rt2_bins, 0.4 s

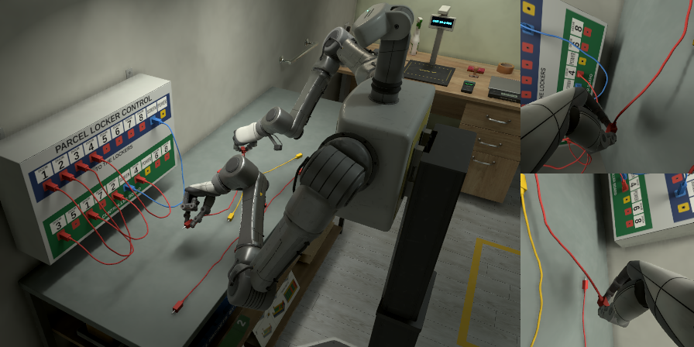R 597 -336 131, 34 -50 -80, 81 59 -2, 2, tips 16 38 134, 17 64 135, 7 49 68, -11 46 60. L 527 120 132, 11 59 -80, -97 23 3, 2, tips 17 -38 134, 18 -64 135, 7 -49 68, -11 -47 60. Base. Camera -124 987 1028, 36 -75 -56, -89 -46 3

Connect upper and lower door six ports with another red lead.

0 103 177 159 134 134 162 255 128 131 127 128 126 127 128 128 128 128 128 128 130 131 159 119 132 73 254 128 128 128 128 128 128 128 128 128 128 128 128 128 128 128
